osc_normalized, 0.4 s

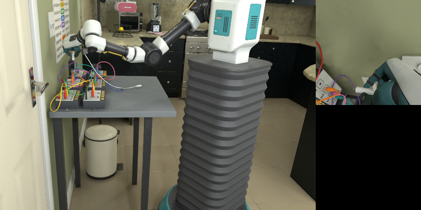R 525 -541 1064, -40 -58 -71, 77 -64 9, 1, tips 15 36 124, 16 58 126, 7 45 63, -10 43 56, -22 42 50. Base. Camera 1182 769 1338, -65 -68 -34, -73 68 6

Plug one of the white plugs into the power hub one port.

[-0.050, -0.211, -0.231, -0.043, 0.023, -0.002, 1.00, 0.000, 0.000, 0.000, 0.000, 0.000, 0.000, 0.000, 0.000, 0.000, 0.000, 0.000, 0.000, 0.000, 0.000, 0.000, 0.000, 0.000, 0.000]
